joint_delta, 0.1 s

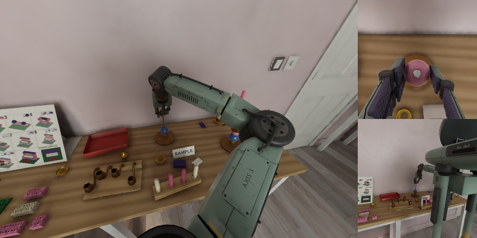R joints 62 106 -74 105 90 -82 47, 795 -54 204, 46 -1 -89, 0 -100 1, 40. Torso joints 577. Base. Camera 241 -19 562, 79 -18 -59, -22 -98 0

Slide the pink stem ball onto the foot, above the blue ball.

R532467467575417564550496 B500500500
